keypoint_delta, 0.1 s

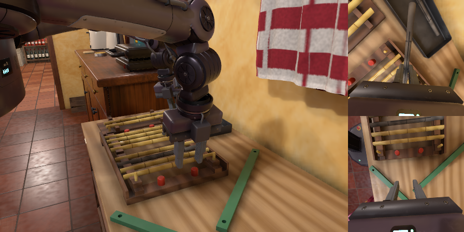R 24 287 502, -7 98 18, 92 -1 40, 37. L 1 328 922, 20 98 8, 92 -16 -36, 13. Base. Camera 430, -1 35 94, 100 3 0

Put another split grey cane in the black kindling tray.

R500500500 L514502540504496516526495498 B500500500
